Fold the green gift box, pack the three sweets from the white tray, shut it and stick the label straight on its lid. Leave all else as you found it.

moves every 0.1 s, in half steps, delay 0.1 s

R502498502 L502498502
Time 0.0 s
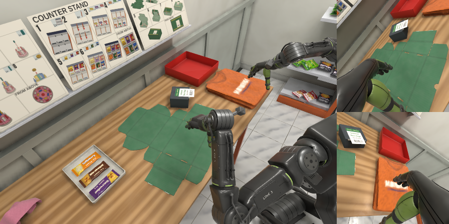C545 R603650448500600501455500589096t515488623i521606624m504606625r487607622l472604602e686615455 L526663377501600500544500410096t515512623i521394624m504394625r487393622l472396602e538665301

R502494502 L502494502
R502486500e498486498 L502484500e502488500
R502472500e498472500 L502472500e502474498
R502460502e498460500 L502460502e502462498
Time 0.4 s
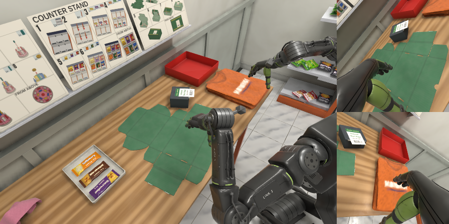C545 R603647447500600501455499589096t515488623i521606624m504606625r487607622l472604602e685612455 L526660377501600500544500410096t515512623i521394624m504394625r487393622l472396602e538662301

R502452502e498456498 L502452502e500456500
R502446502e497454497 L502444500e497454505
R502448500e497454497 L502448500e497456505
R502456500e498456498 L502454502e500458500
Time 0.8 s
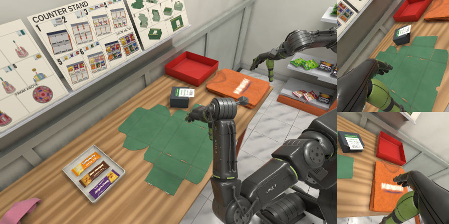C545 R603636448500600501455500590096t515488623i521606624m504606625r487607622l472604602e685602454 L526649377501600500544500410096t515512623i521394624m504394625r487393622l472396602e538652302

R502460500e498458498 L502458502e502458498
R502460502e498460498 L502458500e502460498
R502458502e498460498 L502458500e500462500
R502458500e498460498 L502458502e500462500
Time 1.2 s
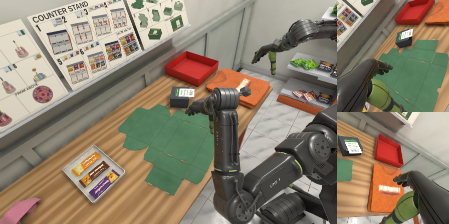C545 R603627448500600501455500590096t515488623i521606624m504606625r487607622l472604602e685593454 L526640377501600500544500410096t515512623i521394624m504394625r487393622l472396602e538643302

R502462500e498462500 L502460502e502462498
R502462500e498462500 L502460500e502462498
R502460500e498460500 L502460500e502462498
R504458499e498460500 L502460500e502462498
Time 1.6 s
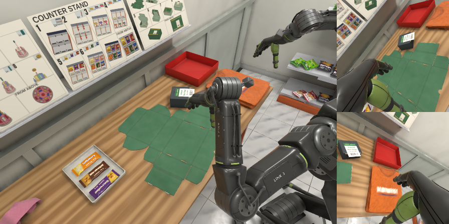C545 R603619448500600501455500589096t515488623i521606624m504606625r487607622l472604602e685587454 L525633377501600500544500410096t515512623i521394624m504394625r487393622l472396602e538636301

R504464499e498462500 L504464499e503464495
R502476502e498468502 L504474499e505472493
R502488502 Le505486493
hold
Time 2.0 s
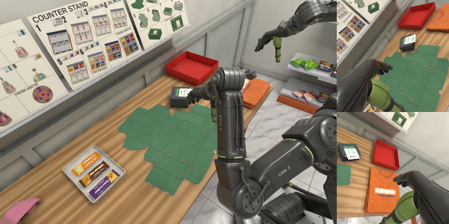C545 R603613448500600501455499589096t515488623i521606624m504606625r487607622l472604602e686578455 L526626377500600500544500410096t515512623i521394624m504394625r487393622l472396602e539628300

L502496500
hold
hold
hold
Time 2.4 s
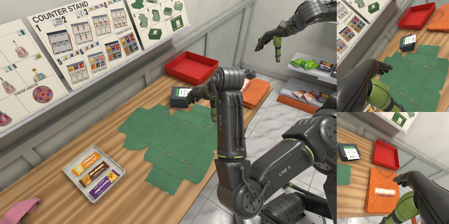C545 R603613448500600501455500589096t515488623i521606624m504606625r487607622l472604602e686578455 L526626377501600500544500410096t515512623i521394624m504394625r487393622l472396602e538628300

B500504503
B500512510
B499521517
B499529524
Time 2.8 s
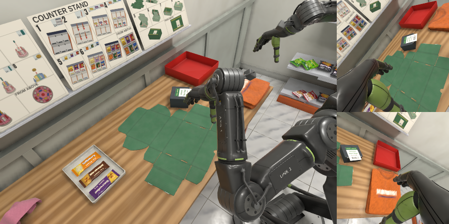C545 R597613445500600500453500588096t515488623i521606624m504606625r487607622l472604602e678578453 L522626372500600500547500412096t515512623i521394624m504394625r487393622l472396602e536628295

B499537531
B498543536
B498547539
L503498497 B498551543
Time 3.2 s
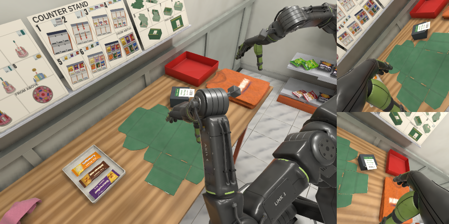C545 R571613428500600501444500583096t515488623i521606624m504606625r487607622l472604602e652578445 L504626348501600500556500417096t515512623i521394624m504394625r487393622l472396602e527628273

B497554545
B497555546
B497554545
B497552543
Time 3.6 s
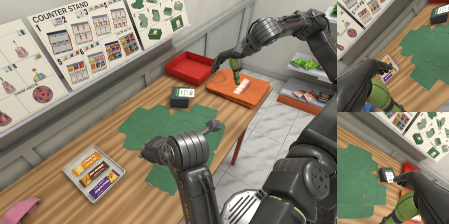C545 R542613402500600501433500574096t515488623i521606624m504606625r487607622l472604602e619578431 L486627313501600500567500426096t515512623i521394624m504394625r487393622l472396602e520628243

B497548540
B498543536
B499537531
B499529524
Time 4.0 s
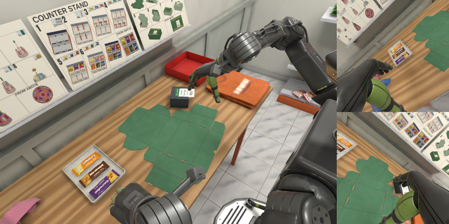C545 R523613381500600501426500567096t515488623i521606624m504606625r487607622l472604602e600578420 L477626287501600500574500433096t515512623i521394624m504394625r487393622l472396602e517628223

B499521518
B500512511
hold
hold
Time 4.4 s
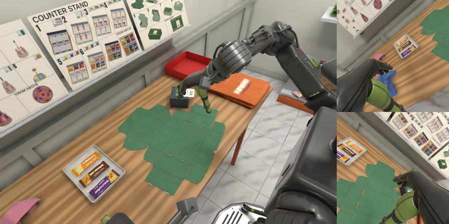C545 R515613371500600501423499563096t515488623i521606624m504606625r487607622l472604602e588578412 L473626275501600501577500436096t515512623i521394624m504394625r487393622l472396602e516627211

hold
hold
hold
hold
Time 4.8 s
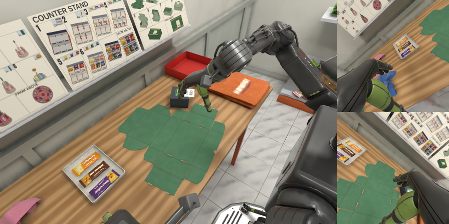C545 R515613372500600501423500563096t515488623i521606624m504606625r487607622l472604602e587578412 L473626276501600500577500436096t515512623i521394624m504394625r487393622l472396602e517628211

hold
hold
R505498503
hold
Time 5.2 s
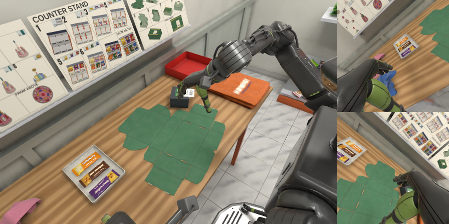C545 R515613372500600501423500563096t515488623i521606624m504606625r487607622l472604602e587578412 L473626276501600500577500436096t515512623i521394624m504394625r487393622l472396602e517628211

L502498498e495510505
Le492512508
Le492510508
Le493512506
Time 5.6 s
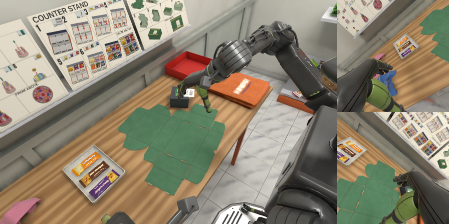C545 R515613372500600501423500563096t515488623i521606624m504606625r487607622l472604602e587578412 L473626275501600500577500436096t515512623i521394624m504394625r487393622l472396602e516629212

Le488514511
L504498499
Le492514508
L502498500500498500500
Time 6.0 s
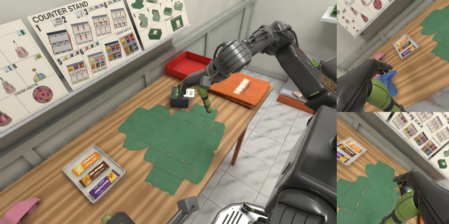C545 R515613372500600501423500563096t515488623i521606624m504606625r487607622l472604602e587578412 L473627275501600500577500436096t515512623i521394624m504394625r487393622l472396602e513632214

L502496500e490512510
R502500502t500503501i500497501m500496500r500497500l500498501 L504498501t500497501i500503501m500504500r500504500l500502501e490514510
R516522525499486506500t500512501i500488501m500488500r500488500l500491505 L516516527505512503500t500489501i500512501m500512500r500512500l500509505e494526511
R534550554501470514500m500488500r500488500l500492504 L529540559511526504500t500488501m500512500r500512500l500508504e507542505
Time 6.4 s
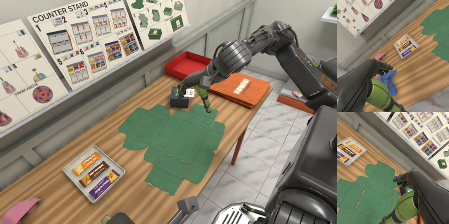C545 R515614372499600501422499562096t515490624i521603625m504604625r488604622l472603603e587578412 L473627276500600501577500436096t515510624i521397625m504396625r487396622l472397603e511634215

R547566572500462516500t500512500i500489500m500488500r500489500l501493503 L540548579513534505500t500488500i500511500m500512500r500512500l501507503
R549568573500460516500t500511500i500489500m500488500r500488500l501489503 L543550583516534507500t500489500i500511500m500512500r500512500l501511503
R548568567500460518500t500513500i500488500m500488500r500488500l500487502 L540552579518534506500t500488500i500512500m500512500r500512500l500513502
R547566563500460518500t500513500i500489500m500488500r500488500l499489500 L537554574517534504500t500487500i500511500m500512500r500512500l499511500
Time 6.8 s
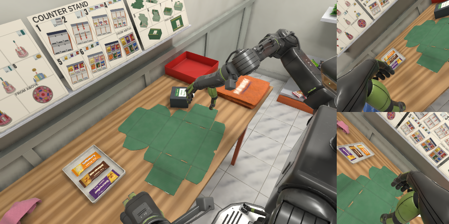C545 R524628387487599499408488537065t515506624i521586626m504587625r488587622l473587610e605593431 L482638294498599512558511419065t515494625i521414626m504413625r488413622l473413610e513643216

R547566565500460516500t500511500i500490500m500490500r500490500 L532554573517534504500t500489500i500510500m500510500r500510500
R548566567500462516500t500506500i500497500m500498500r500494500 L529552574518534506500t500497500i500505500m500505500r500505500l500501499
R550566569500462516500t500499500i500497500m500498500l500498500 L527552574516534507500t500498500i500504500m500503500r500503500l500502500
R550566569500460516500t500504499i500496499m500498499r500498500 L527552576516534507500m500501500
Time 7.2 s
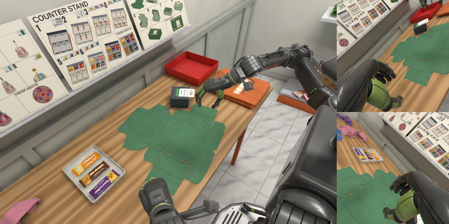C545 R535645403474596492403475505044t515518625i521577626m504577625r488576622l472578609e639617440 L490651313499597526532525409044t515483625i521424626m504424625r488424622l473422609e516651218

R545562566500464516500t501516497i500489498m500494499r500499500l500499500 L530548569515532505500t500491499i500506499m500503499
R540556561501468516500t500502500i500498500m500499500 L532544561515528505500t500498500i500501500m500501500
R539552555501468514500t500496501i500503501m500500501 L533542556515526505500i500499500
R539550555501470514500 L537542555513526505500
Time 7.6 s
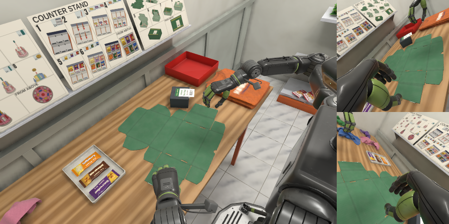C545 R544658416467593484409464480036t515523624i521572625m504574625r488575622l472577609e657624436 L497661327503593537510536407038t515480624i521427625m504426625r488425622l472423609e514653220

R539550555503470514500e528540486 L541542555513526505500
R542556558503466514500e512544491 L539546557513528503500
R547566563501462514500e499538496 L536552562515530505500
R539574557499466515500e489540498 L529566559513526505500
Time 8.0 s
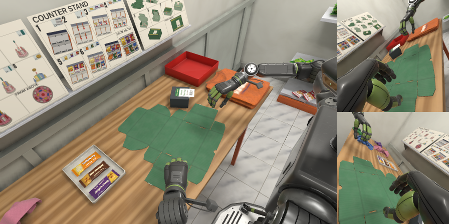C545 R551668427462590477419456461040t515519625i521574626m504574626r488575622l472577609e661631434 L505670339508590543491544411040t515481624i521426625m504426625r488425622l472423609e512657225

R527586541501474512500 L519580547511520504500
R513596522502484508500 L508590529506512501500
R501596506 L503594512502506500500
R495584495 L501586504
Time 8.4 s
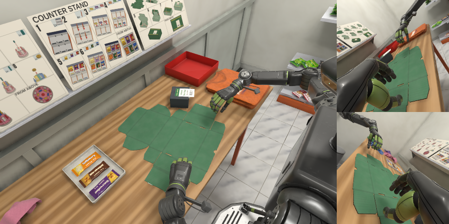C545 R556688435459586470430449449040t515519625i521574626m504574626r488575622l472577609e657640434 L509688349512587548479549416040t515481624i521426625m504426625r488425622l472423609e515671234

R496566493 L500568502
R499540494 L502542502
R499514496
hold
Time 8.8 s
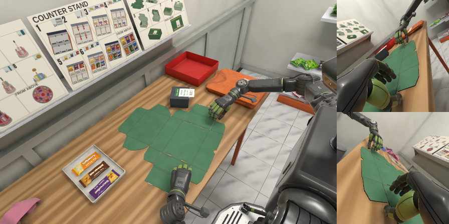C545 R555699435459586470430449449036t515523624i521574626m504574626r488575622l472577609e654647433 L510699349512587548478550416036t515477624i521426625m504426625r488425622l472423609e520676236

Rt500494501 L500508500t501505501
Lt501506501
R497508497500498498500t500493501 L498506500t501507501
R495504497t500492501 L498502500t501508501
Rt500491501 L498502500
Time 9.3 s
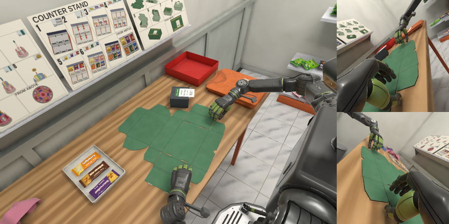C545 R555699435460587471430450448036t515524624i521574626m504574626r488575622l472577609e653647433 L510700349512587548478550416036t515477624i521426625m504426625r488425622l472423609e519676236

R498502498t500491501 L498502500t501509501
R496502493t499491501 L501502504t501509501
R493502485t499491501 L504500507t500510501
R491502479t499492501 L507502513
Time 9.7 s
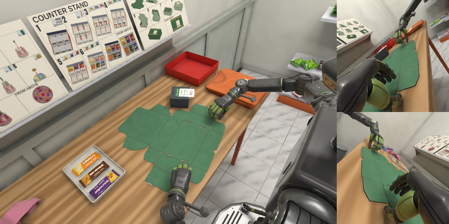C545 R555699434460587471430450448041t515519624i521574626m504574626r488575622l472577609e653647433 L510699350512587548478549416039t515480624i521426625m504426625r488425622l472423609e519677237

R489504476 L509504514
R489504476 L508504508502496498500
R492504475t502497501 L506502499502492498500
R499504467t503498501 L501502485502494500500t502503501
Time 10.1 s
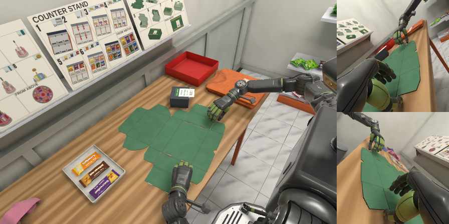C545 R552698430460587471430451448044t513515625i521574626m504574626r488575622l472577609e653647433 L511698352511587548480550416043t514484624i521426625m504426625r488425622l472423609e519677237

R506502454498504500500t503499501 L494500473502496500500t502503501
R511502440498510500500t504499500 L485498460t502503501
R515500429500514500500t504499500 L476498456500504500500
R517500427500516500500 L470500457500508500500t500503500
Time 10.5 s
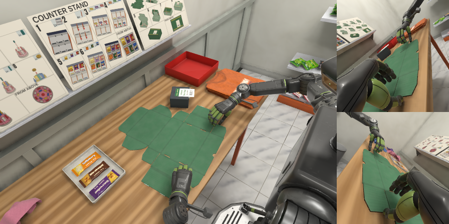C545 R554698420459587473428451452042t514518625i521574626m504574626r488575622l472577609e660644431 L509699346510586549482550415041t516482625i521426625m504426625r488425622l472423609e521673231

R515498429498516500500 L469500462500508500500
R514498442498514500500t502499500 L475498469
R511500457500512500500 L481498478t498503500
R510500481t500500499 L482500482t498502500
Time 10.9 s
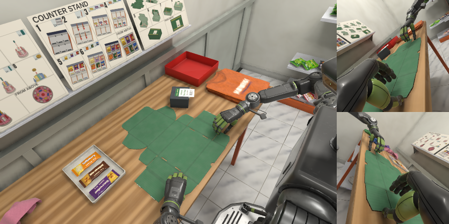C545 R557698407456587477423451461042t516518625i521574626m504574626r488575622l472577609e666641430 L503699338512586549478550416042t516483625i521426625m504426625r488425622l472423609e521671228

R514498507 L481500478t498501499
R514500515t499500500 L486500483
Rt499501500 L494500493t499501500
Rt499501500 Lt499500500
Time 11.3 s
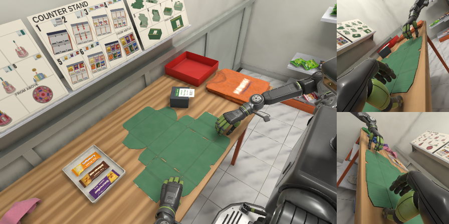C545 R559698407456587478422451462042t516518624i521574626m504574626r488575622l472577609e668640429 L500699335512587549478550416042t515483624i521426625m504426625r488425622l472423609e521670227

hold
Rt499501500 Lt500499500
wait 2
R498480502 L494480501t500499500
R499454506 L489452505
